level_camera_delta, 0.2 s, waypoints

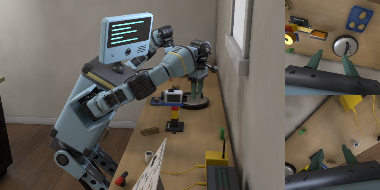R 231 486 1375, -4 100 1, -56 -1 -83, 55. L 172 492 1937, 21 98 -4, 16 1 99, 58. Base. Camera 792, -1 33 94, 100 3 0

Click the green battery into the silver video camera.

R504506504501506501500 L500500500 B500500500
